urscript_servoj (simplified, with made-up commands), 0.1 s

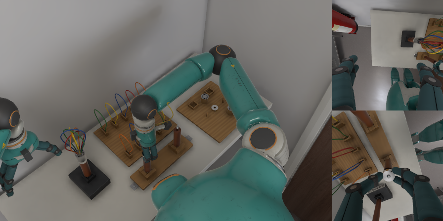R joints 88 55 -67 125 -89 91 112, 351 -102 157, 1 1 -100, -92 39 0, 19, tips 0 -18 146, 12 18 146, -12 19 146. L joints 113 71 -71 103 -67 102 -31, 430 209 352, 2 1 -100, 0 -100 -1, 126, tips 0 75 145, 12 -74 147, -12 -74 147. Torso joints 471. Base. Camera -105 275 1155, 42 -43 -80, -72 -70 0
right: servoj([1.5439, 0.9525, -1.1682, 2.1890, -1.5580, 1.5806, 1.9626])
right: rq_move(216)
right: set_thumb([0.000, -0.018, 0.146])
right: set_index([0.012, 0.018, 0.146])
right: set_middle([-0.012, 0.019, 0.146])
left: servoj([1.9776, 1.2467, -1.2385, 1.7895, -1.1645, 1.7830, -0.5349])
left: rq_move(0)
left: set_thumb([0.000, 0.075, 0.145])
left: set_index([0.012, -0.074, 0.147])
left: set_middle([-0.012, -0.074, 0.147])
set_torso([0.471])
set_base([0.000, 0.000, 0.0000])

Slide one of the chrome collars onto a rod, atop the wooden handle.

right: servoj([1.5297, 0.9483, -1.1790, 2.1900, -1.5798, 1.5714, 1.9631])
right: rq_move(248)
right: set_thumb([0.000, -0.013, 0.144])
right: set_index([0.012, 0.014, 0.145])
right: set_middle([-0.012, 0.014, 0.145])
